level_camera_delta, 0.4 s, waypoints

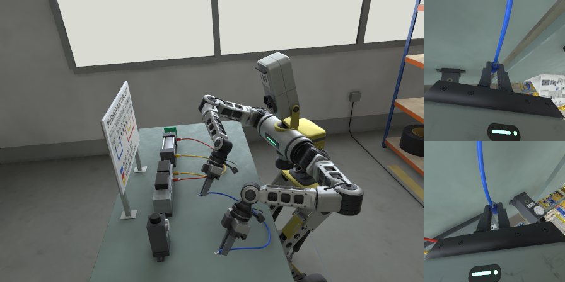R -86 788 981, -43 77 -46, 22 -41 -89, 14. L -14 788 685, -46 83 -32, 23 -24 -94, 14. Base. Camera 881, -3 49 87, 100 7 0

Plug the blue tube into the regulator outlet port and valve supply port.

R501500499500500500486 L502499500500500500486 B518499416
